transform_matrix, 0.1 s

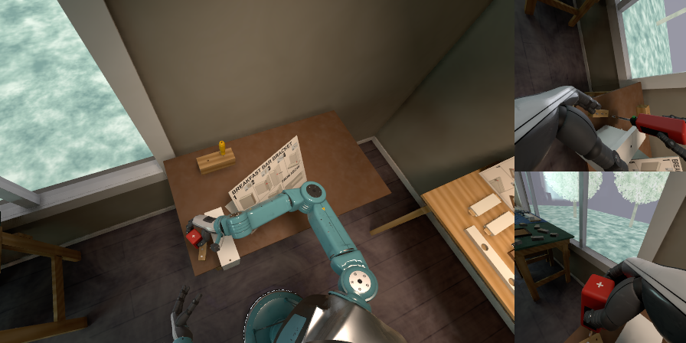R 581 -121 1026, 13 53 -84, 97 -24 0, 36, tips 14 21 124, 20 71 125, 3 72 125. L 492 31 976, 17 -99 -3, -61 -13 78, 96, tips 15 10 124, 21 -102 125, 4 -103 125. Base. Camera 356 -54 1910, 17 -42 -89, -86 -50 7
right matrix: 0.203 0.971 0.128 0.581 0.811 -0.240 0.533 -0.121 0.548 -0.004 -0.836 1.026; gripper: 0.036; thumb: 0.014 0.021 0.124; index: 0.020 0.071 0.125; middle: 0.003 0.072 0.125
left matrix: 0.774 -0.611 0.166 0.492 0.113 -0.125 -0.986 0.031 0.623 0.782 -0.028 0.976; gripper: 0.096; thumb: 0.015 0.010 0.124; index: 0.021 -0.102 0.125; middle: 0.004 -0.103 0.125
base: 0.000 0.000 0.000

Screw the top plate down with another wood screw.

right matrix: 0.181 0.977 0.115 0.581 0.818 -0.214 0.534 -0.116 0.546 -0.002 -0.838 1.000; gripper: 0.021; thumb: 0.018 0.054 0.114; index: 0.020 0.049 0.118; middle: 0.004 0.059 0.121
left matrix: 0.847 -0.495 0.193 0.484 0.184 -0.067 -0.981 0.022 0.498 0.866 0.035 0.967; thumb: 0.015 0.010 0.123; index: 0.021 -0.104 0.126
